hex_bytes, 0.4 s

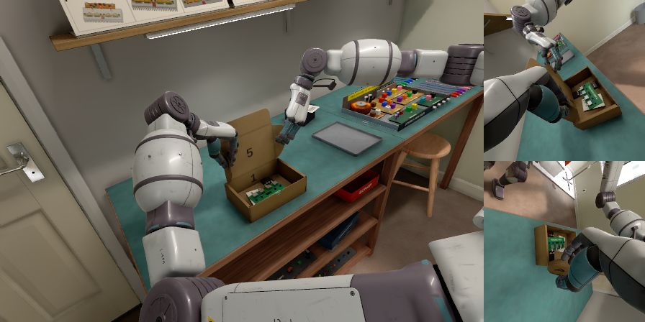R 96 466 833, -46 86 23, -23 14 -96, 42, tips 21 27 153, 30 89 154, 6 89 154. L -98 456 677, 4 99 11, -80 10 -59, 0, tips 21 -48 153, 29 -63 155, 6 -67 154. Base. Camera 1431, -6 56 83, 99 11 0

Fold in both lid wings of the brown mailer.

7AF8567E17EF728B27A51800800800800800800800800800800800800800800800FFF800800800800800800800800800800800800
